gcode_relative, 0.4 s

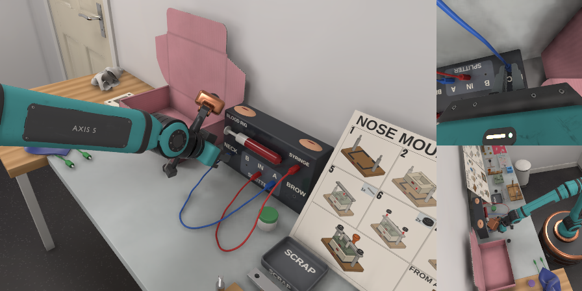R 784 245 53, 76 24 -61, -30 95 0, 12. Camera 470 -371 554, 36 75 -56, 91 -42 3

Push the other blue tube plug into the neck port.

G91 G1 X7.7 Y2.8 Z0.2 A0.0 B0.0 C0.0 S0.0
